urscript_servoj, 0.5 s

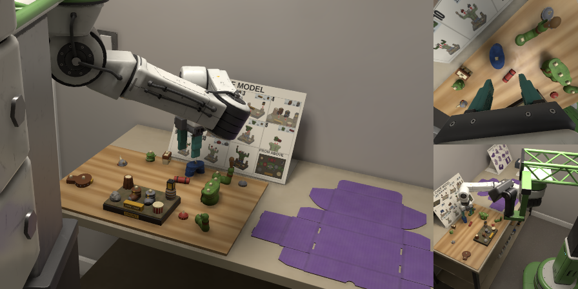R joints 72 63 -88 82 -117 89 59, 784 -216 953, -1 0 -100, -76 -65 0, 55. Torso joints 572. Base. Camera -626 -253 1651, 90 -3 -43, 0 -100 7
servoj([1.2565, 1.0948, -1.5304, 1.4294, -2.0436, 1.5498, 1.0279])
rq_move(105)
set_torso([0.572])
set_base([0.000, 0.000, 0.0000])

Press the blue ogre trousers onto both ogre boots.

servoj([1.1464, 1.0796, -1.4924, 1.1914, -2.0620, 1.4620, 1.0002])
